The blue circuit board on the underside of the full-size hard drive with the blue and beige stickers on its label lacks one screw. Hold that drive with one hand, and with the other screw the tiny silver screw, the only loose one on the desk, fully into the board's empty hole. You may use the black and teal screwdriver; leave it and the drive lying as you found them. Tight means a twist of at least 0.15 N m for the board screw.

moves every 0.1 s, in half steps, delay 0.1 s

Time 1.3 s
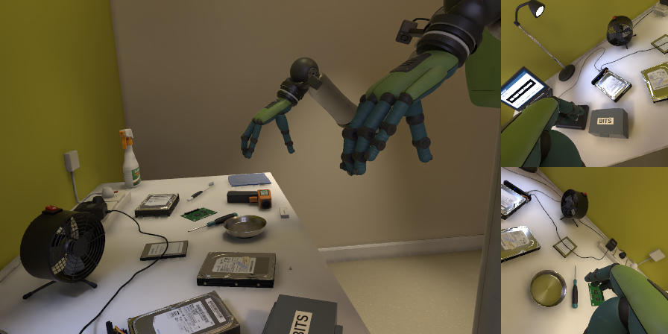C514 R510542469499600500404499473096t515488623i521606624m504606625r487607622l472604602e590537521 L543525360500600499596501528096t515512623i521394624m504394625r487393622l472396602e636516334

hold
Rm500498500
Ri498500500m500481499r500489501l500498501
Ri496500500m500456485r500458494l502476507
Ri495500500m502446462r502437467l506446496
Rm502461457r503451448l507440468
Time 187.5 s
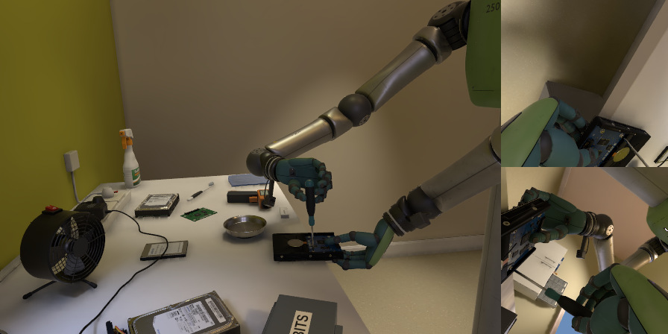C514 R528558420496509400600498496013t514530626i521558624m504558624r488566622l473570609e573522502 L540592425404506529500402519010t516469626i522443624m505445621r488448620l472438609e605510360

R508502501500532500500 Lr499499499
R508504501500544500500 Lr500500499
R510504502500548500500 Lr501501500
R511504500499550502500e580552558 Lr501501501
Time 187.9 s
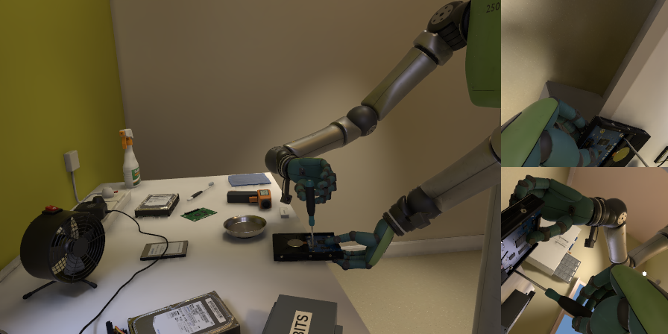C514 R529558420470509405595498469013t514530626i521558624m504558624r488566622l473570609e583532516 L540591425404506529500402519010t516469626i522442625m505445621r487447619l472438609e605510360

R512506498499550502500e579546544
R510506496498550499500
R509504495500550500500 Lr501501500
R509504493500550500500
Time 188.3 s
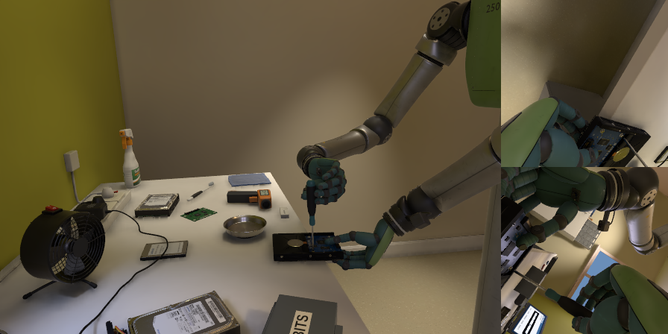C514 R530558420437509423577498437013t513530626i521558624m504558624r488566622l473570609e599542527 L540592425404506529500402519010t516469626i522442625m505445621r487447620l472438609e605510360

R509506493500550500500 Lr501502499
R509506493502546501500
R508504492502538501500
R506500492499532502500 Lr500502498
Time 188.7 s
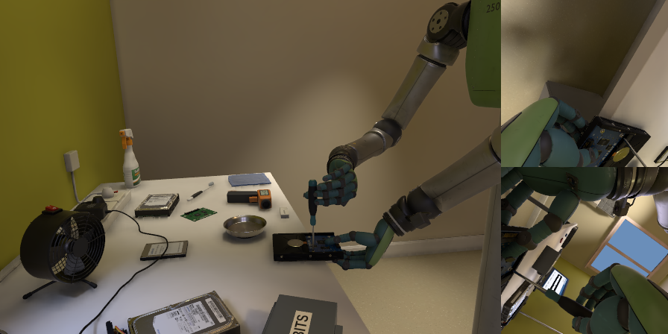C514 R531558420414509450550499414013t513530626i521558624m504558624r488566622l473570609e609545531 L540592425404506529500402519010t516469626i522442625m505445621r488448620l472438609e605510360

R503500493499530502500 Lr499502498
R502502496499538502500
R504504495502546501500e478498469 Lr499502500
R506504492502548501500e505522448
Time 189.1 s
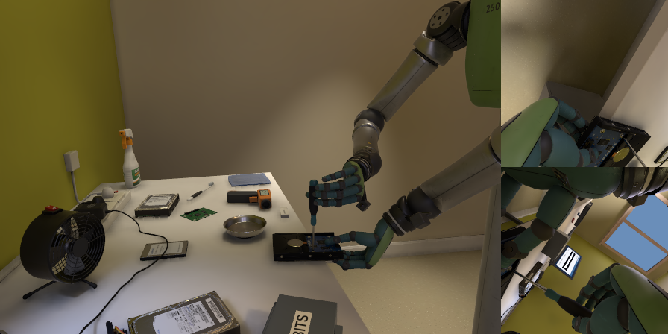C514 R531558419404508474526498403013t514530626i521558624m504558624r488566622l473570609e596537535 L540591425404506529500402519010t516469626i522442625m505445621r487448619l472438609e605510360

R501504492500544500500 Lr501502501
R501504492500534500500
R500502496500522500500 Lr502501500
R498502499500510500500
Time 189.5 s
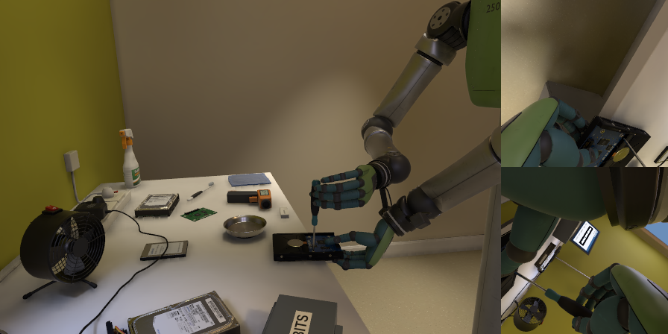C514 R532558418400508503497498400013t514530626i521558624m504558624r488566622l473570609e598542524 L540592425404506529500402519010t516469626i522443625m505445621r488448621l472438609e605510360

Lr501501499
Lr500500498
hold
Lr499500498
R499500502501496498500 Lr498501499
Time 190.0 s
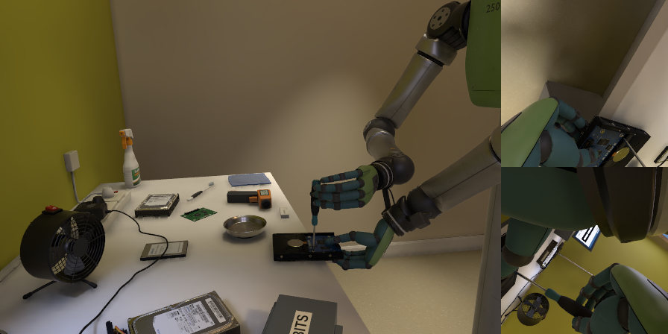C514 R532558418400508505494498400013t514530626i521558624m504558624r488566622l473570609e599543521 L540592425404506529500402519010t516469626i522442625m505445621r488447619l472438609e605510360

R498496504501488498500 Lr498501500
R498494504500484500500 Lr499503501
R497494503499480502500 Lr501505500
R495496507500468500500 Lr502505500
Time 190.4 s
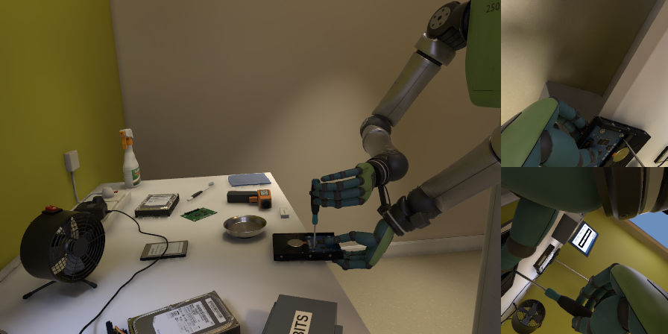C514 R532557419400509496504498400013t514530626i521558624m504558624r488566622l473570609e598541525 L540592425404506529500402519010t516469626i522442625m505445621r486448620l472438609e605510360

R493498510500458500500 Lr502504500
R494498508498462499500 Lr502503499
R495500507498468499500 Lr502502498
R498496499498470499500 Lr501499499
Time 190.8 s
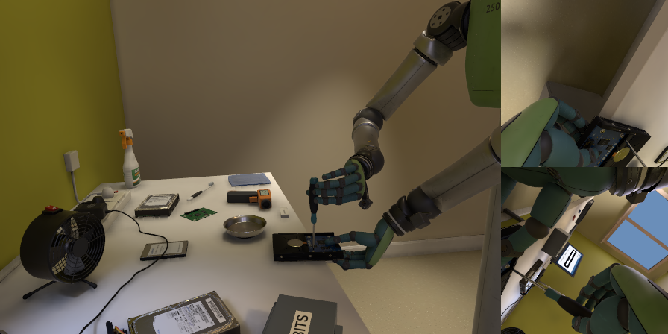C514 R531556419405508469530498405013t514530626i521558624m504558624r488566622l473570609e595536535 L540592425404506529500402519010t516469626i522443624m505446621r488448621l472438609e605510360

R498496499500472500500 Lr500497499
R496502505503472499500e599568457 Lr499497499
R495510511503470497500e571548456 Lt501477493r498499499
R493504510498468499500e517516475 Lr499501500
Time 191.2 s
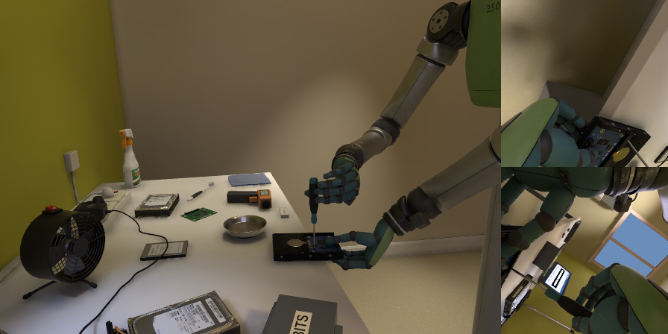C514 R531556419414509450551498414013t514530626i521558624m504558624r488566622l473570609e608544532 L540592425404506529500402519010t516469626i522442625m505445621r488445620l472438609e605510360

R491500507498462499500e479496487 Lr500502500
R489498506500454500500
R489500506500448500500 Lr500501500
R489500506500446500500
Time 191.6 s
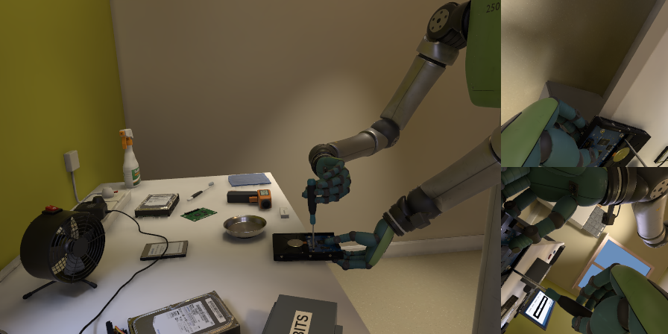C514 R530557420434509425575498434013t514530626i521558624m504558624r488566622l473570609e606545527 L540592425404506529500402519010t516469626i522443625m505445621r488447620l472438609e605510360

R490500504500446500500
R488500502500444500500
R487500499500446500500 Lr501501500
R488502497503448499500 Lr501502501
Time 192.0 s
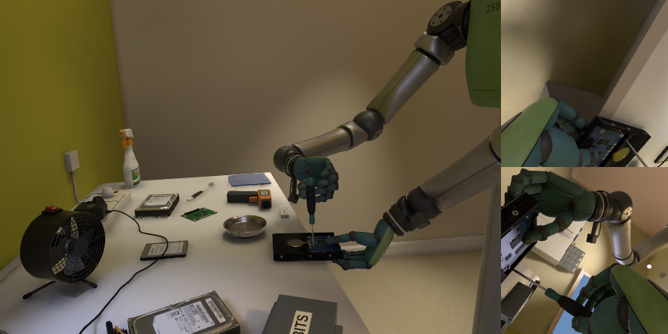C514 R529557420470508405595498469013t514530626i521558624m504558624r488566622l473570609e589537519 L540592425404506529500402519010t516469626i522443625m505445621r488447620l472438609e605510360

R490502498503458499500
R493500497502472501500 Lm500506497r500502500
R498500499502484501500 Lr500502499
Lr500502498
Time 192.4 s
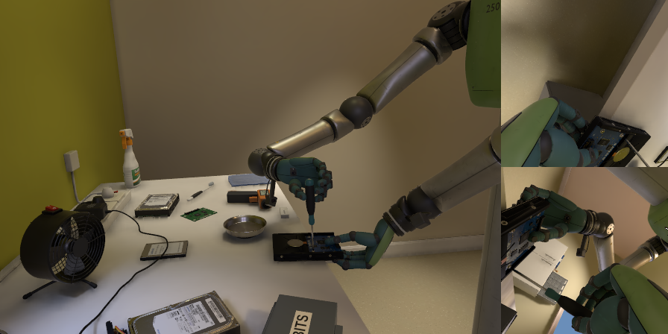C514 R528557420496508400600498496013t514530626i521558624m504558624r488566622l473570609e575524503 L540592425404506529500402519010t516469626i522443625m504445621r488448621l472438609e605510360

R498500499 Lt500477492r499500498
Lr499499499
Lr499499499
Lr500500499
R500502500 Lt500477493r501501500
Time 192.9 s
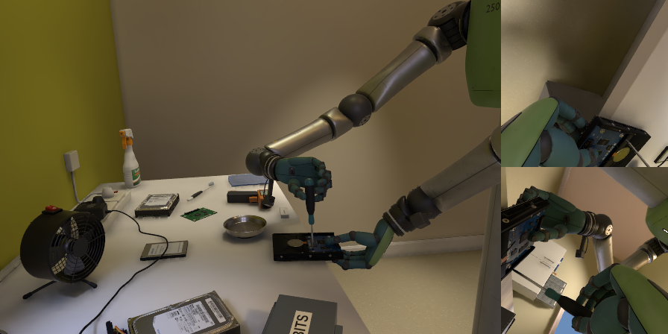C514 R528557420498508400600498498013t514530626i521558624m504558624r488566622l473570609e573523501 L540592425404506529500402519010t516469626i522443625m504445621r487447619l472438609e605510360

R499504502 Li500506498
R500504500
R500504500500502500500 Lr500501501
R502504501500506500500 Li499506498
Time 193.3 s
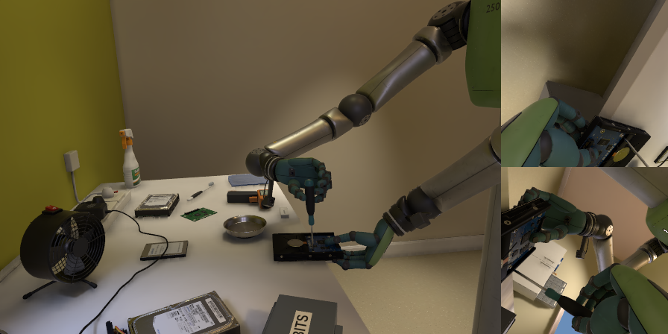C514 R528558420497508400600498497013t514530626i521558624m504558624r488566622l473570609e573522501 L540592425404506529500402519010t516469626i523443625m504446621r488447620l472438609e605510360

R504504502500514500500
R504504502501522498500 Lr500502500
R506504502501526498500 Lr500502499
R508504501500528500500 Lr501502498
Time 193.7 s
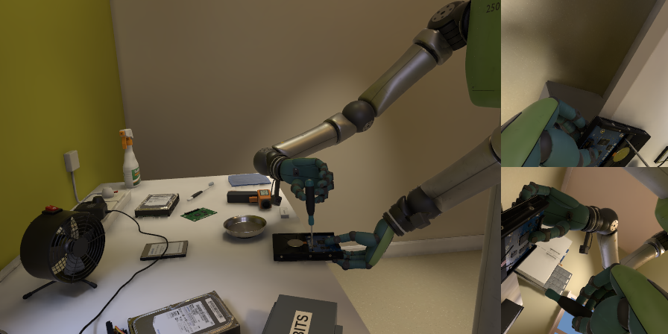C514 R528558420486508401599498485013t514530626i521558624m504558624r488566622l473570609e578528508 L540592425404506529500402519010t516469626i522443625m504446621r488448621l472438609e605510360

R506502502500524500500 Lr501500498
R503502503500516500500
R502502501500508500500
hold
